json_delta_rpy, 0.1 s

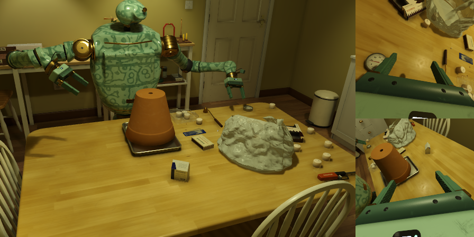R 459 -287 325, 35 74 -57, 91 -42 1, 104. L 248 639 106, 72 -5 -69, 11 -98 18, 90. Base. Camera 1797 -364 810, -84 33 -43, 35 94 4

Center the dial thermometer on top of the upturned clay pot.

{"left": {"position": {"x": -10.3, "y": 21.7, "z": -3.1}, "rotation": {"roll": 2.6, "pitch": -2.4, "yaw": 2.0}}}
